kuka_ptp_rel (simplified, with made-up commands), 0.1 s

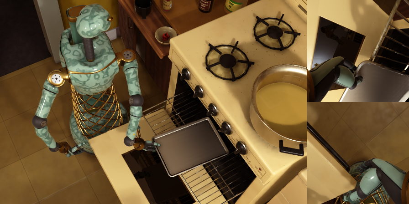R joints 52 42 47 64 1 -33 28, 260 -157 52, -14 96 -24, 4 -23 -97, 69, tips 13 -2 104, 18 80 106, 3 80 105. L joints 78 -5 34 44 -95 -74 -42, 456 227 193, 24 96 -12, 3 12 99, 0, tips 11 -37 101, 16 -47 104, 1 -47 103. Torso joints 409. Camera 1214 -192 2097, -46 22 -86, 36 93 4

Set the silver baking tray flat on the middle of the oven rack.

R: PTP_REL {A1 -1.97, A2 -0.90, A3 0.83, A4 -2.25, A5 0.65, A6 -0.60, A7 -1.09}
R: GRIP(69.6)
